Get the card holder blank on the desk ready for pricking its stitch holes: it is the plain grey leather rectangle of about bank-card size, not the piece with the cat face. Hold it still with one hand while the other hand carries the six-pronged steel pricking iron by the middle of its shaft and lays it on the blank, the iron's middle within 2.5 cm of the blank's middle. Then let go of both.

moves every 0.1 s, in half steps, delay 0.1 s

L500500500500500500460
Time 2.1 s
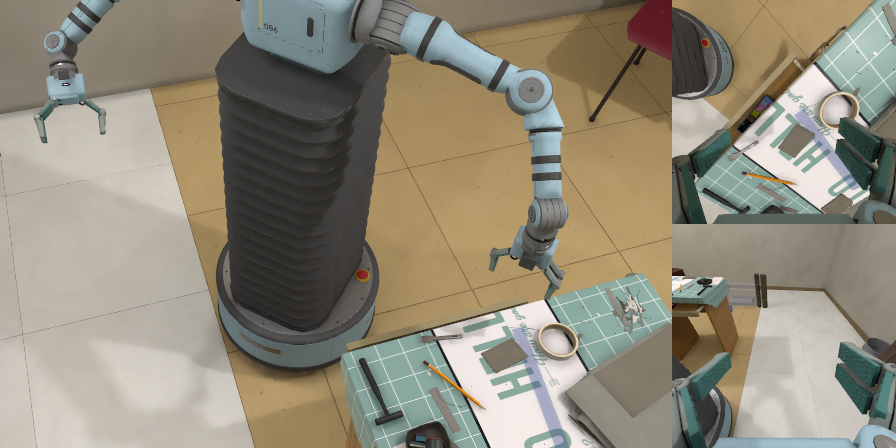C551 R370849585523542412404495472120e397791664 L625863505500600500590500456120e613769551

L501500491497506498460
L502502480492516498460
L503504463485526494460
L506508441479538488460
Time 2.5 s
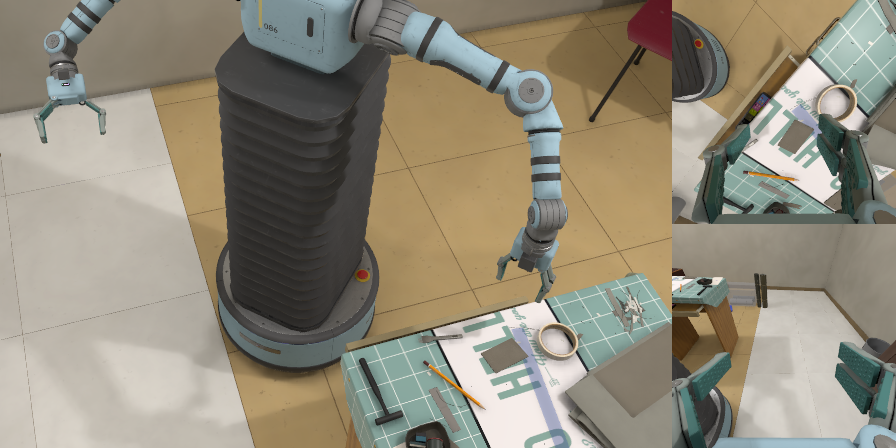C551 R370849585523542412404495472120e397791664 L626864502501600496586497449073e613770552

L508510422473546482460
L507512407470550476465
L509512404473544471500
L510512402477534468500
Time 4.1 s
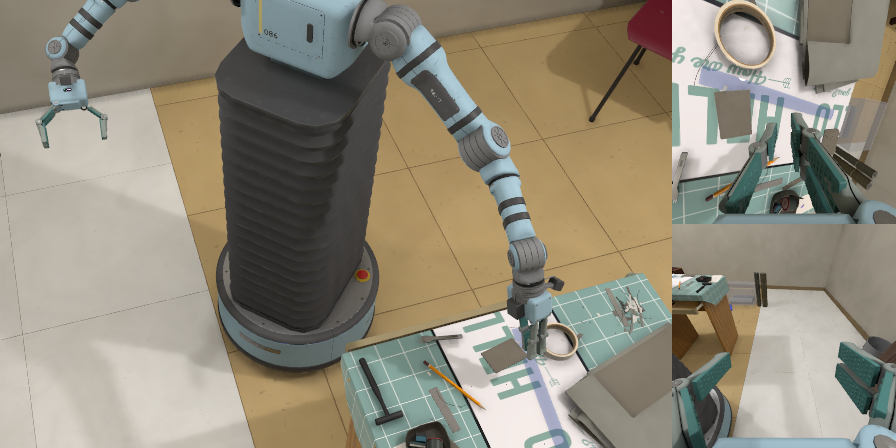C551 R370855585523542412404495472120e398795664 L628874469521591465547459422017e596799542

R500552500e505554496 L501552498e495548497
R500546500e501546498 L500546500e498546499
R500544500e500544500 L499546502e501546503
R500538500e499538502 L500540500e502542504
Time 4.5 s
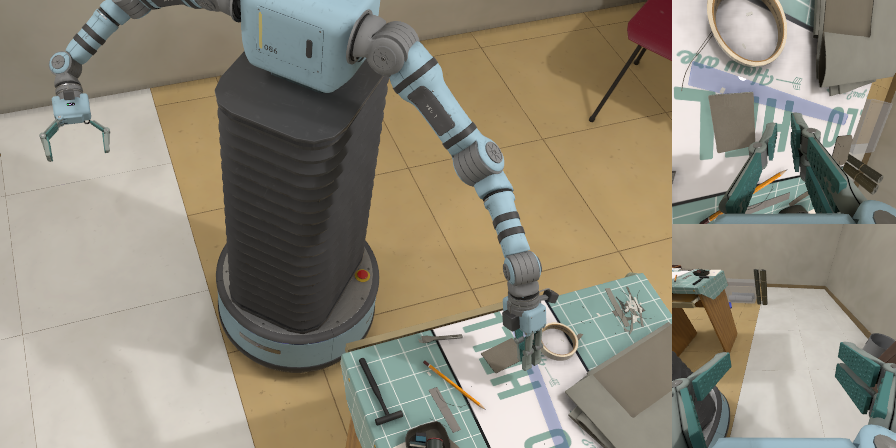C551 R370866585523542412404495472120e398807663 L628885469521591465547459422017e595810542

R500528500e494526506 L500528500e509536508
R500514500 L500512500e508520507
hold
hold
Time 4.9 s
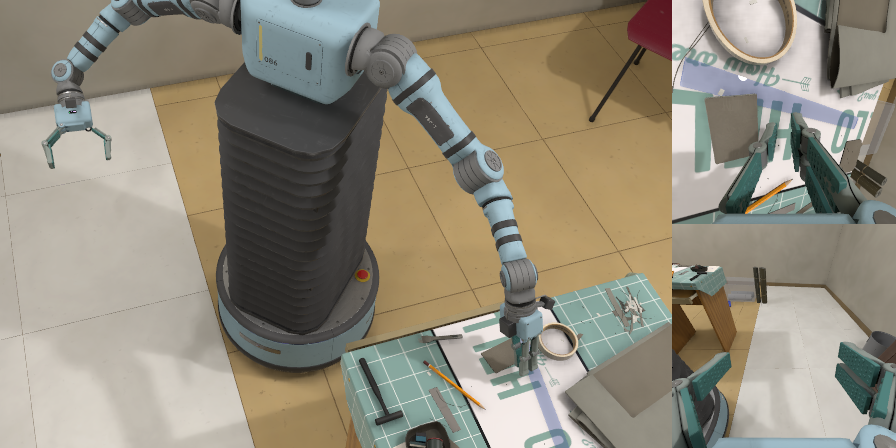C551 R370871585523543412404495472120e397813664 L628889469522591465547459422017e597817543

hold
hold
L502516501
L502530504502498501500
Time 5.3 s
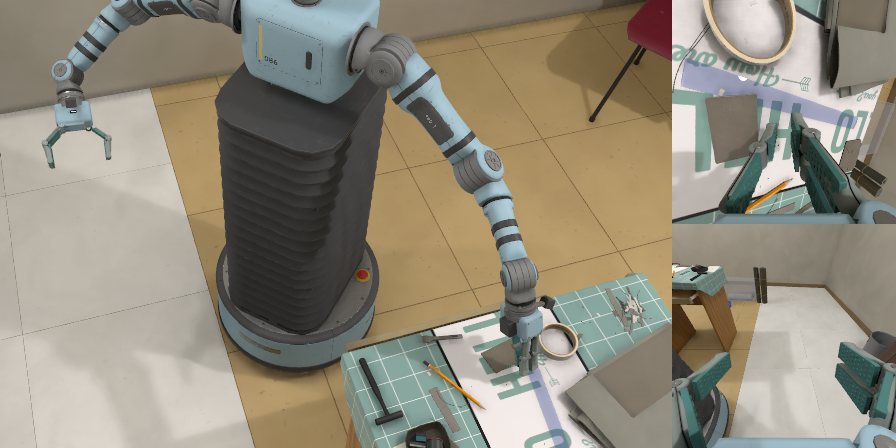C551 R370871585523542412404495472120e397813664 L628890469521591465547459422017e597817543

L503532502
L501526503502500501500
L492516509505500503500
L487506518507500504500
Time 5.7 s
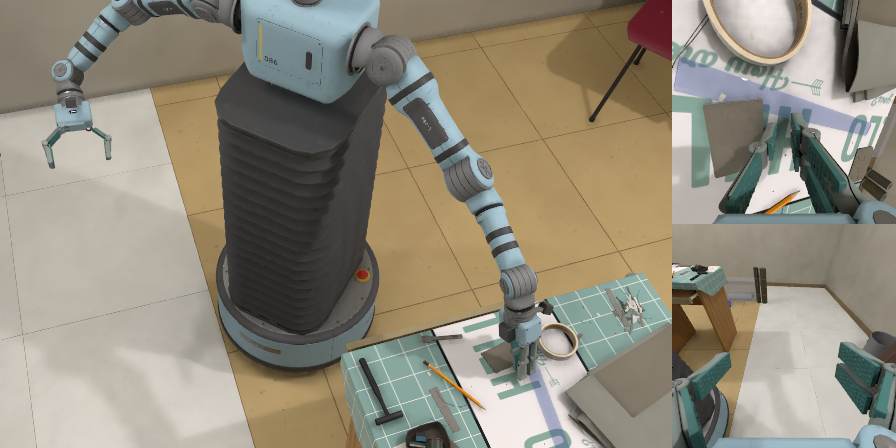C551 R370871585523542412404495472120e397813664 L629896470520592466548461422017e591818538

L481506528505500503500
L475504539503500502500
L471504546
L471502550
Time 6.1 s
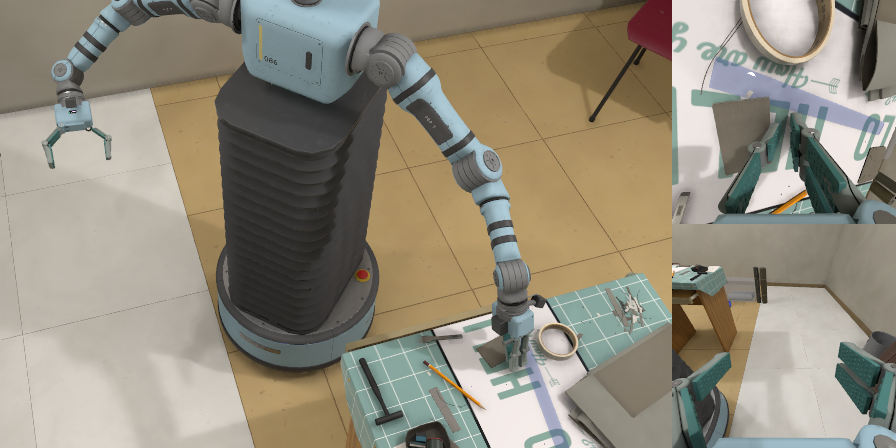C551 R370871585523542412404495472120e397813664 L624896476519593469549464421016e597819546

L472502553
L473504551
L474504549
L476504546
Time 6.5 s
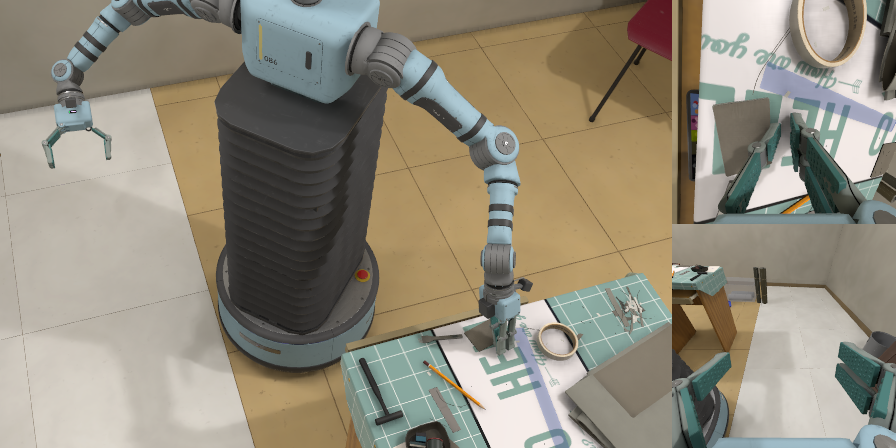C551 R370871585523542412404495472120e397813664 L619896487519593469549463421016e606814557

L481504537
L487502527
L494502515503500502500
hold
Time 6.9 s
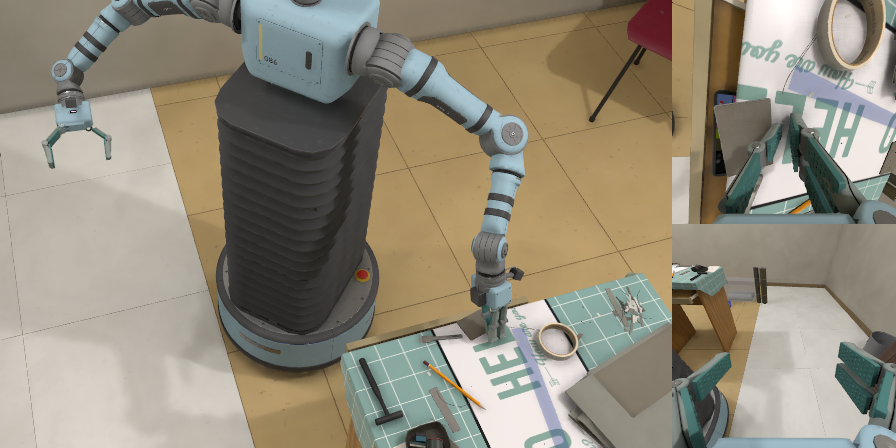C551 R370871585523542412404495472120e397813664 L615896493519593469549464421015e611809560

L499502502
hold
hold
L500478500501500498500
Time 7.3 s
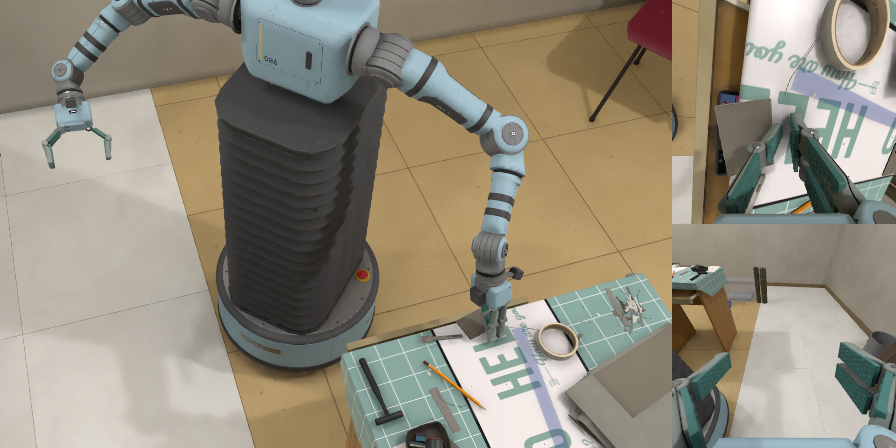C551 R370871585523542412404495472120e397813664 L615896494518594470549465420015e611809560

L499456502503500495500
L495450501507502488500
L489456503510504483500
L477478508510510490500
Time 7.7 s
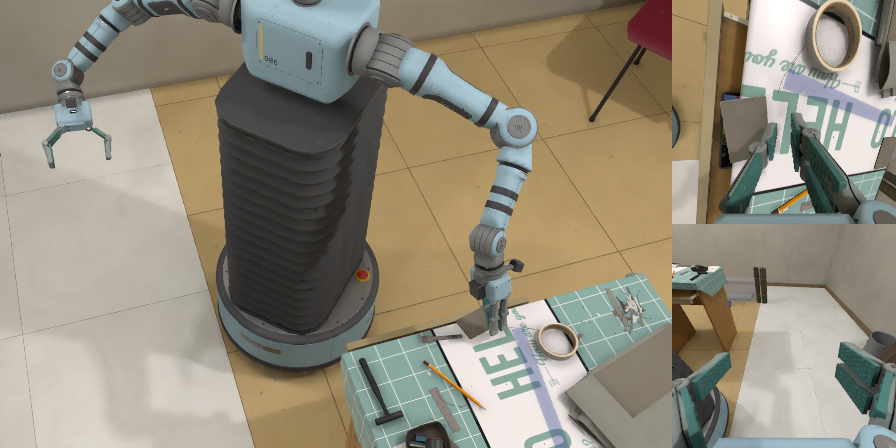C551 R370871585523542412404495472120e397813664 L614888494524593473546464419017e613799556

L461508515509518505500
L438532524508530523500
L416542530506540534500
L393540533498550543500
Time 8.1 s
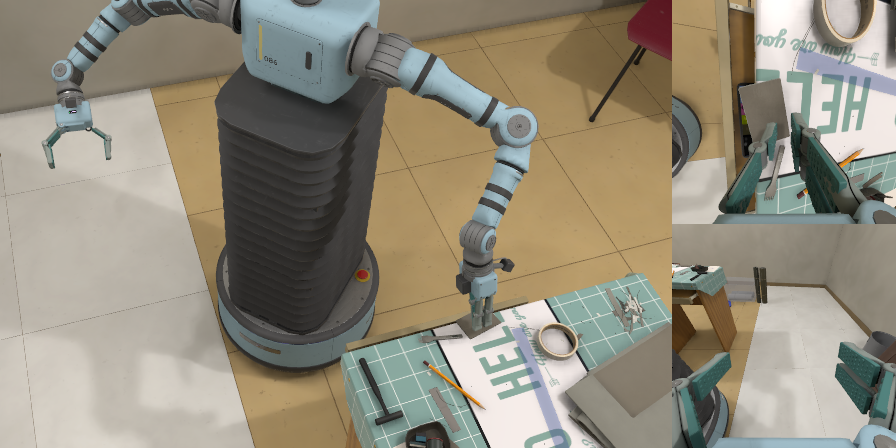C551 R370871585523542412404495472120e397813664 L604891498513596475534472410017e613798556

L382532529489552547500
L384518521476548546500
L396504509463538543500
L425494498457516535500
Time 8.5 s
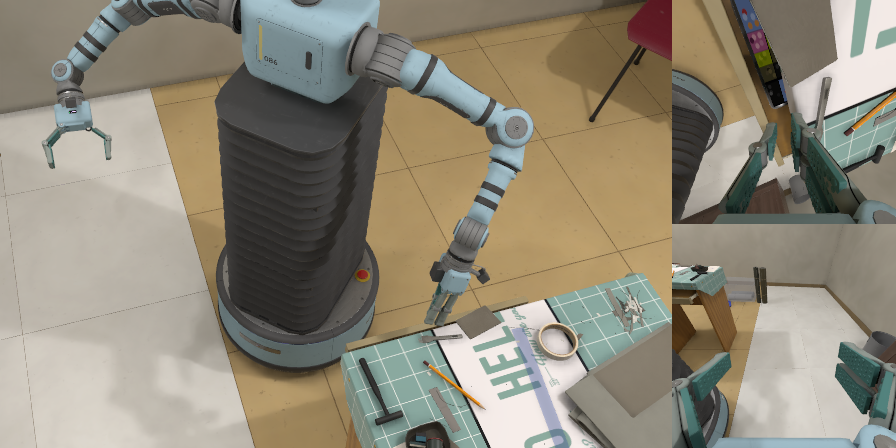C551 R370871585523542413404495472120e397813664 L580897503472590466509467406017e613805563

L458488489458492529500
L479484488461478524500
L494480490465472521500
L506472494462464522500
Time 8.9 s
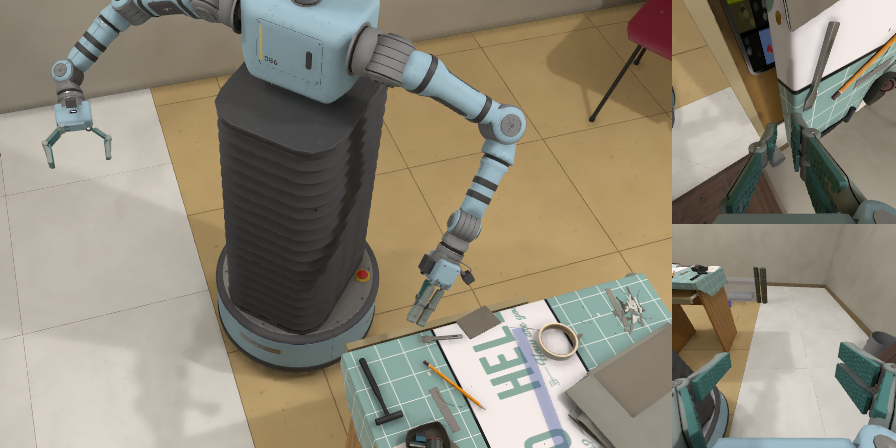C551 R370871585523542412404495472120e397813664 L572895501460569440523444421017e612812574

L522466499459458518500
L543468506460458502500
L562478517463460483500
L583492532474458464500
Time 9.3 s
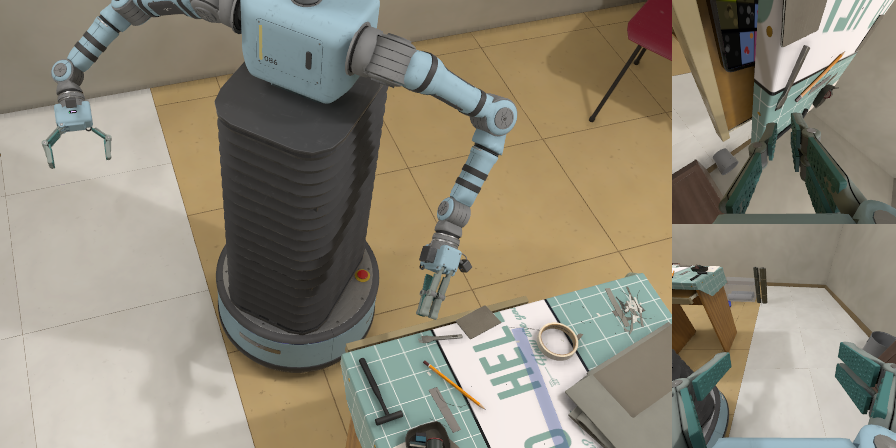C551 R370871585523542412404495472120e397813664 L578888501477546414545427449017e610817586

L600506546486456448500
L598518559501460445500
L589522565511464449500
L566522557513472461500
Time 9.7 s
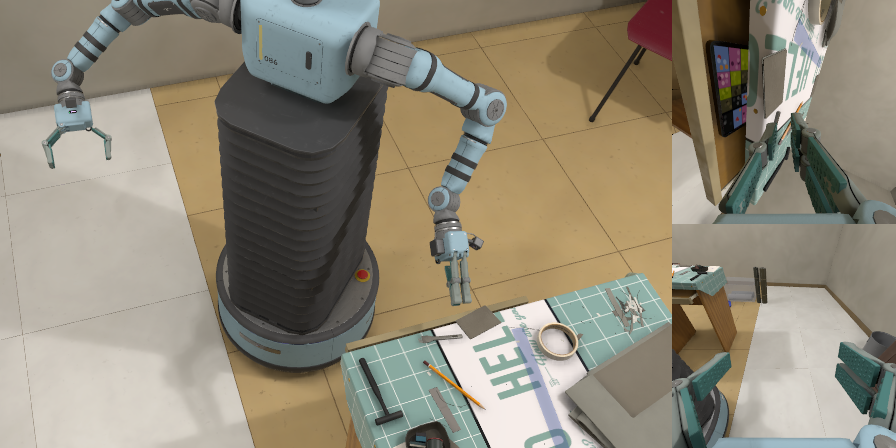C551 R370871585523542412404495472120e397813664 L598890512518541411528411465017e606820597

L545522542507480472500
L527530520490488478500
L514540504476494482500
L504536493479498488500
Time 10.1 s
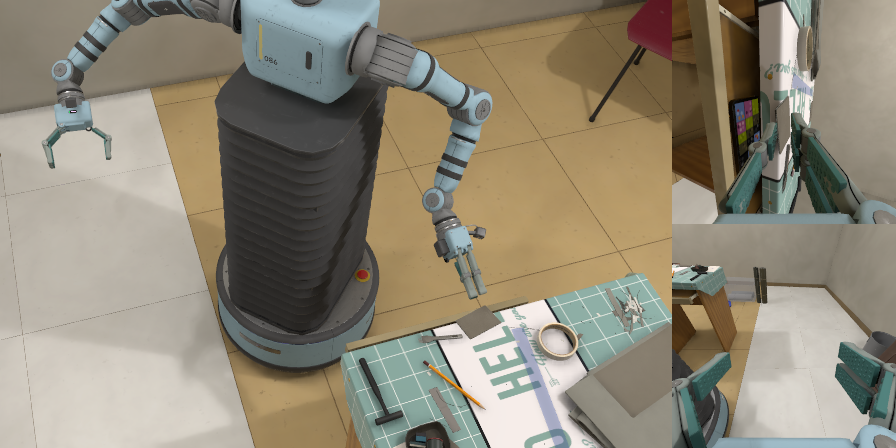C551 R370871585523542412404495472120e397813664 L607896519537533413513406469017e600826603

R500500500 L504524486487498495500
L509514480492498498500
L511508476
L511502476
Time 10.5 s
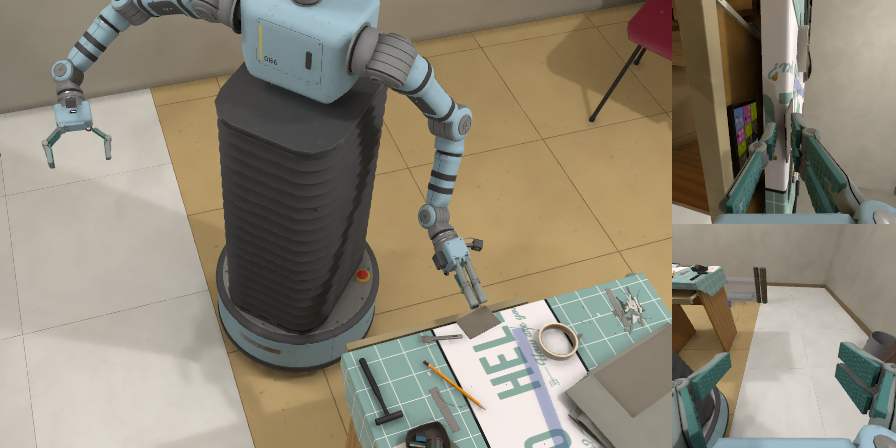C551 R370871585523542412404495472120e397813664 L608900515539523411509403479017e590836599

L510502478
L506502485
hold
hold
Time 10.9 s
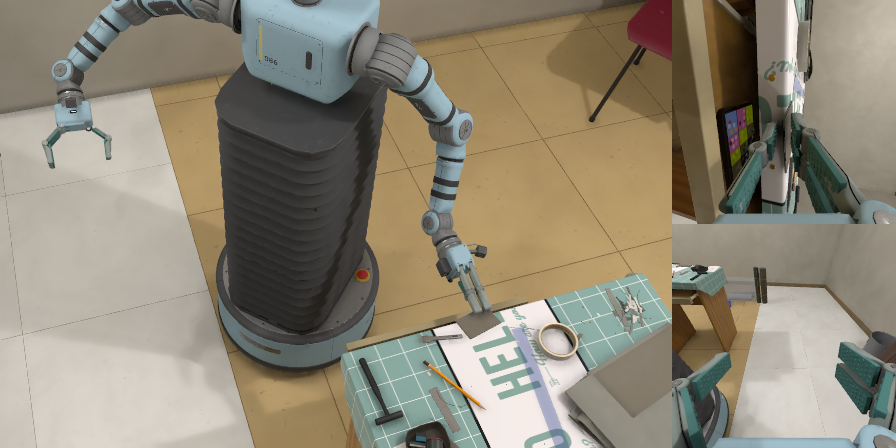C551 R370871585523542412404495472120e397813664 L610901511539523411509403479017e590837595

hold
L500500500500500500483
hold
hold
hold
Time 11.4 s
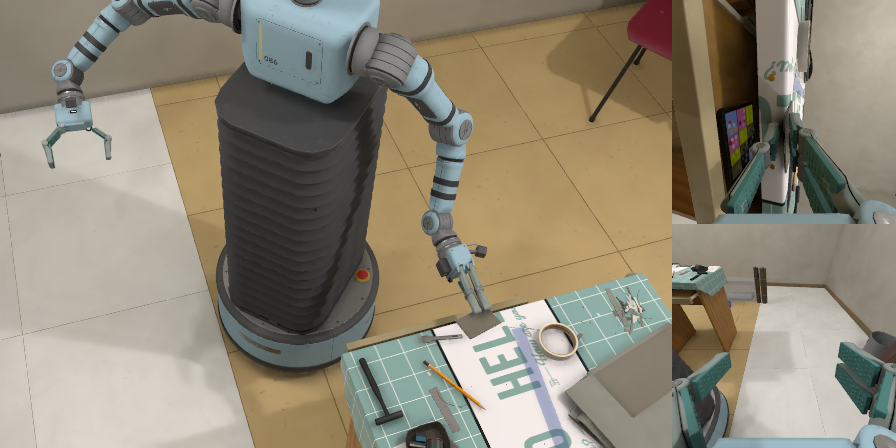C551 R370871585523542412404495472120e397813664 L610901511539523411509403479005e590837595

hold
L501506503
hold
hold
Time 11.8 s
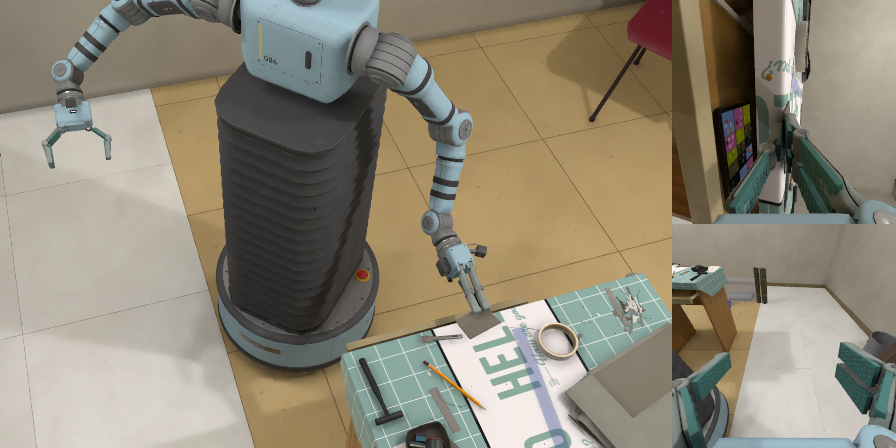C551 R370871585523542412404495472120e397813664 L610900511539522411510402481002e590837595

hold
R500500500500500500460 L498488503499510497500
R500498500500500500460 L494468503494520494500
R502498501500500500460 L475456495489528496500
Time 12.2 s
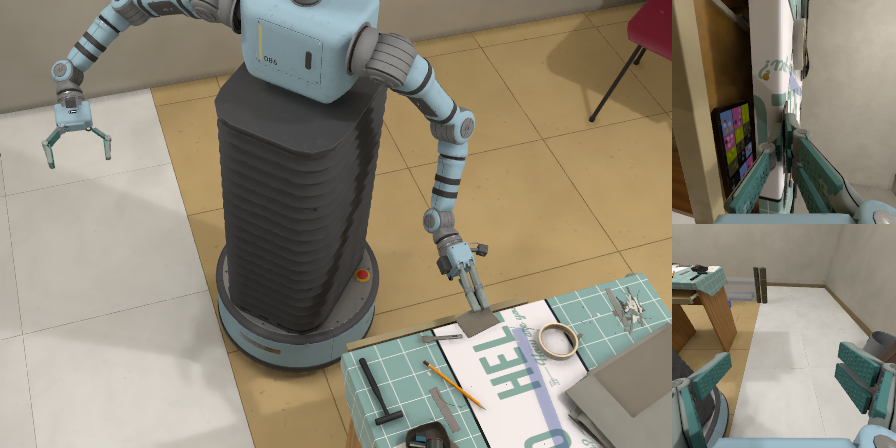C551 R370871585523542412404495472116e397813664 L609898512535521409508402480002e591836596

R502500501500500500460 L451456488488534497500
R500500500500500500460 L421458480489542498500
R502500497501500498465 L399462474489548498500
R514496480498500492500 L384462470490554501500
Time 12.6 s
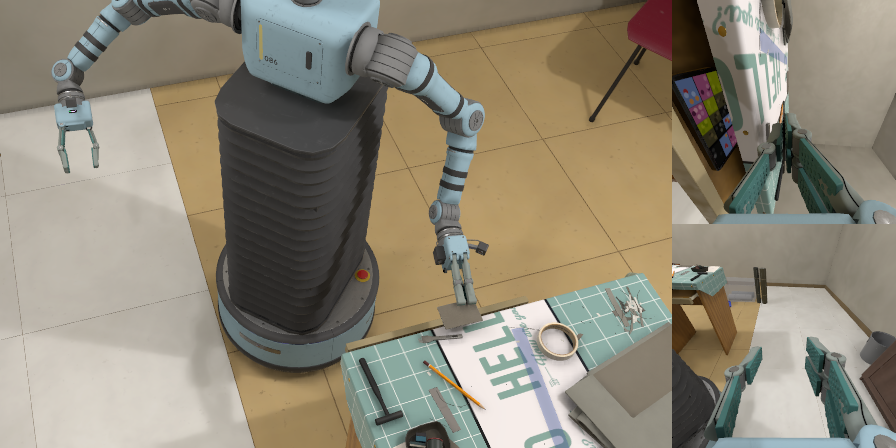C551 R370871585523542412404495472046e397813664 L597889509511514402501401486002e596831598

R532492461497500482500 L379460469492556502500
R552486438495500469500 L379462469492554502500
R567482421493500459500 L382462469492550502500
R577478406493500452500 L380460468492550502500
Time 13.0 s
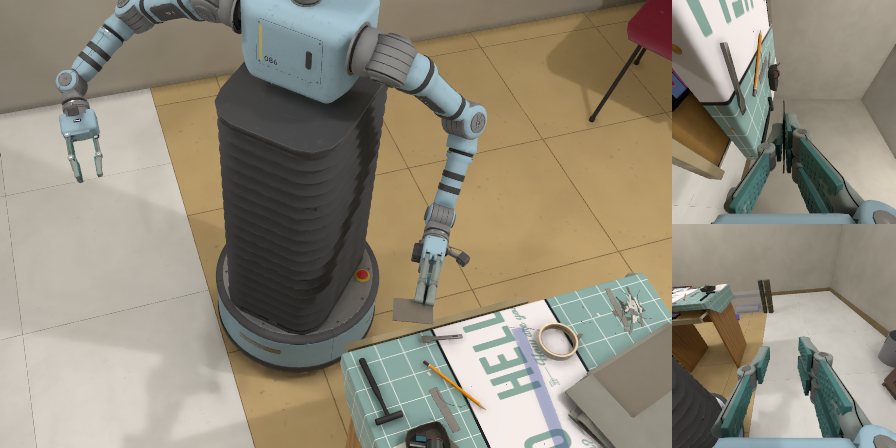C551 R379869575530535411405511472036e399817662 L572881502475507404498400493002e597831596

R582476402495500449500 L380460468494548503500
R582476402498500448500 L382462469495546504500
R583476400499500446500 L382462469495544504500
R583476400501500445500 L384462470495542504500
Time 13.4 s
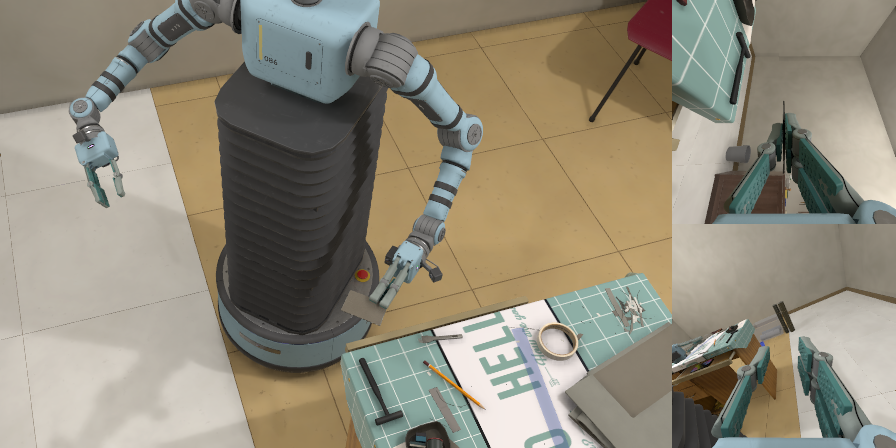C551 R396865554540519410415544472036e407831652 L546873495445501416500400499002e594835589

R585476401504498445500 L385462468496540502500
R584476403509498445500 L386464469499536502500
R582476402511498444500 L386464469499534502500
R582476402516496445500 L386462469500532500500
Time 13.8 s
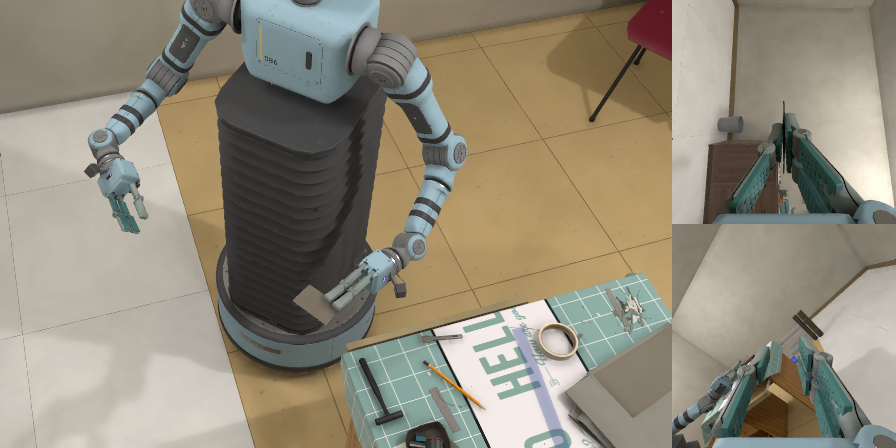C551 R414860532545505411440576474036e418844635 L521866488426497433503400502002e586841579

R582476402519494444500 L386462469501530498500
R585476401524492442500 L384462470501524498500
R584476403528492444500 L385464471501520498500
R580476405529490450500 L391466472501518498500
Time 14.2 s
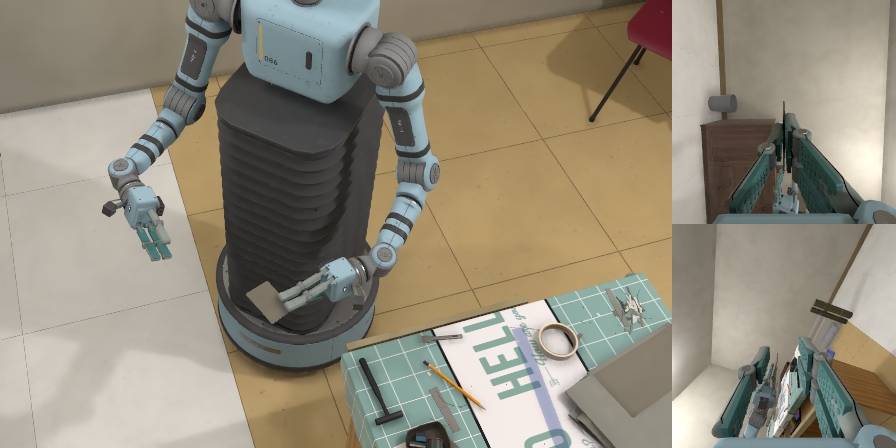C551 R432855511550497413478596484036e431848615 L496858482415496448503400502002e570847567

R574478409528490459500 L406468475501516498500
R565484415520492473500 L425474482501514498500
R552492426511496488500 L450484487501510498500
R542496439 L473490494
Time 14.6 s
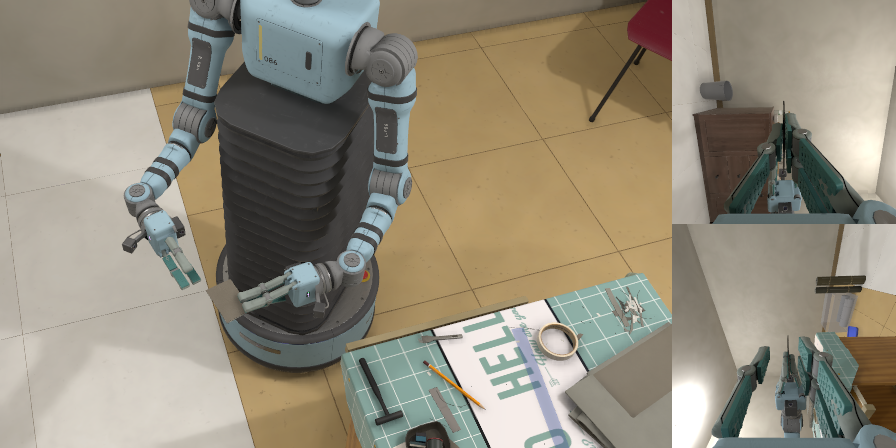C551 R447851492554497416505600499036e439843596 L478852477410497458503400501002e554848557

R536500449
R531500454
R529500454
R527500458
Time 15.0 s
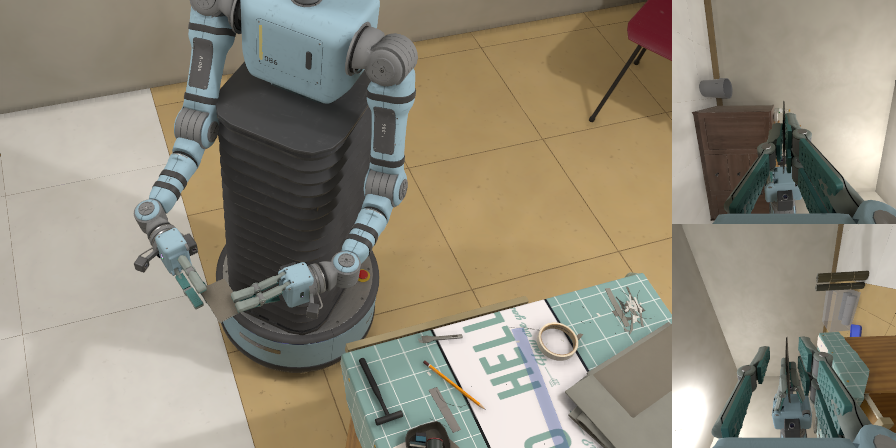C551 R455850481555497416506600500036e442837584 L476851476409497458502400501002e551847556

R525500461
R513502477
R504502493
hold
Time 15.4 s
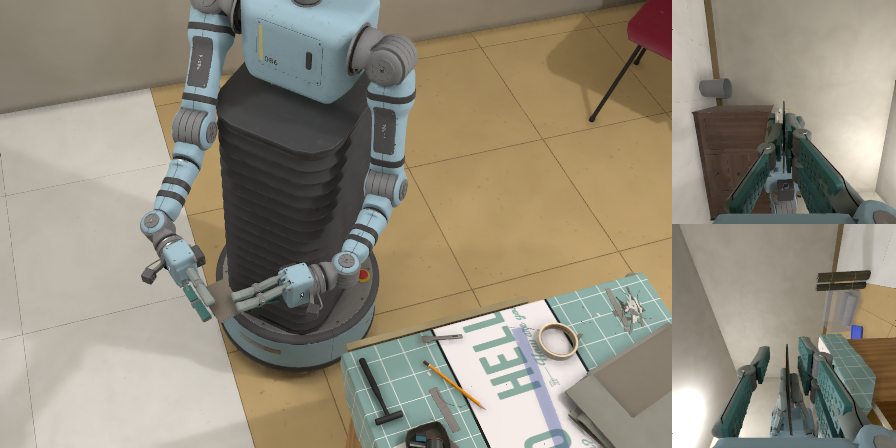C551 R459851474555498416505600501036e442830576 L476852476409497459503400501002e551847556

hold
R500500500500500500464
hold
hold
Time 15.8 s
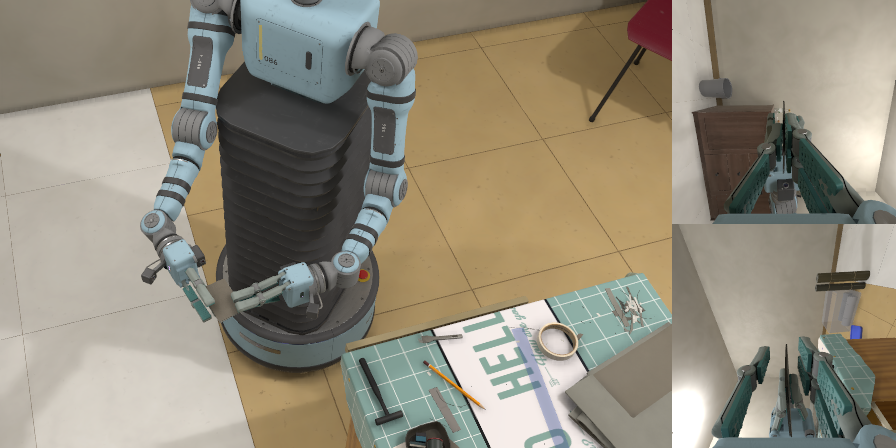C551 R459851474555498416505600501033e442830576 L476851476409497459502400501002e551847555

hold
hold
hold
hold
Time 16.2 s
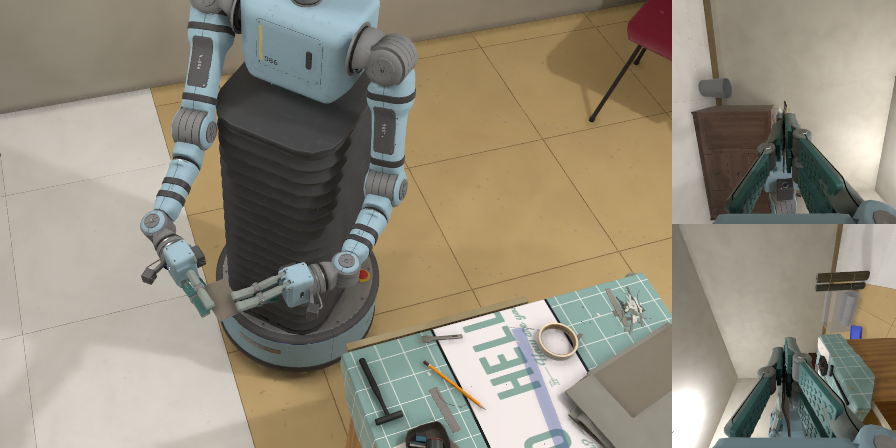C551 R459851474555498416505600501002e442830576 L476851476409497459503400501002e551847555

hold
hold
R500498500501500498500
R501498503
L500502500500500500500
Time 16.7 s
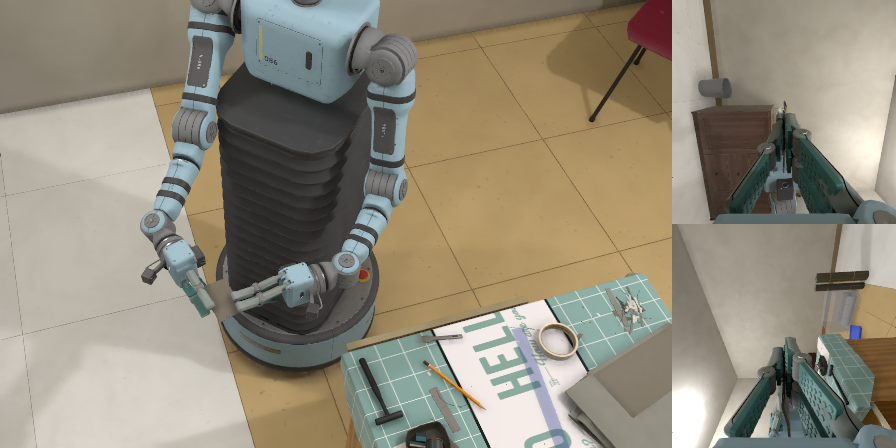C551 R459851474555499416505600502002e442830576 L476851476409497459503400501002e551847555

hold
R500496500
hold
L498502499501500498522
